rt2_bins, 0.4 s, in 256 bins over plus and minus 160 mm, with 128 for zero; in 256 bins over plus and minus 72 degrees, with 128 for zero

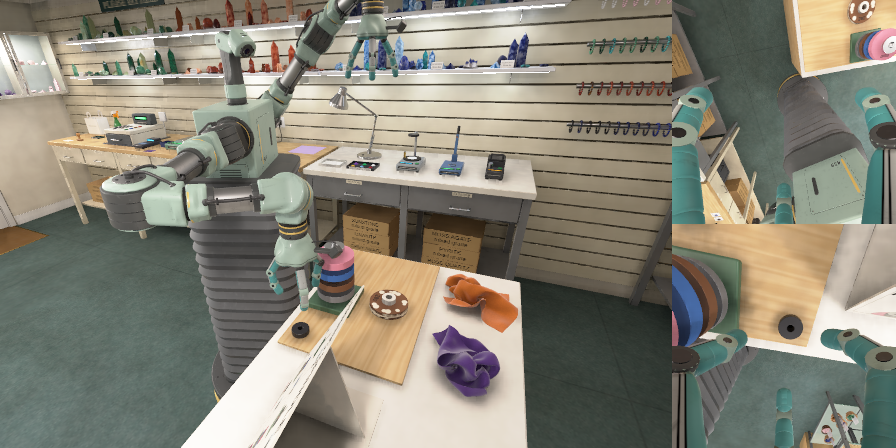R 289 -508 128, 0 0 -100, -63 -78 0, 81, tips 0 -48 146, 42 24 146, -42 24 147. L 453 -30 557, 0 0 -100, 0 -100 0, 142, tips 0 82 147, 71 -41 147, -71 -41 147. Base. Camera 439 -1125 604, -9 89 -44, 100 8 -3

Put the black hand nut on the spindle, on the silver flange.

0 125 124 79 128 128 128 109 128 128 128 128 128 128 128 128 128 128 128 128 128 128 128 0 128 128 128 128 128 128 128 128 128 128 128 128
